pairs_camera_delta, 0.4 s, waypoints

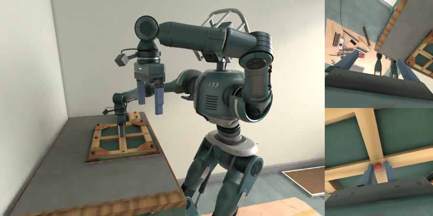R -233 149 1209, 1 96 28, -22 -27 94, 32. L -37 -9 615, 1 96 28, -47 -24 85, 110. Base. Camera 529, -1 -96 -28

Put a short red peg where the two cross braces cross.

R: position x=+0 y=-21 z=-6 rotation rx=+0.0 ry=+0.1 rz=-0.4 grip=+1 | L: position x=+0 y=+0 z=+0 | base forward=+0 left=+0 turn_left=+0.0
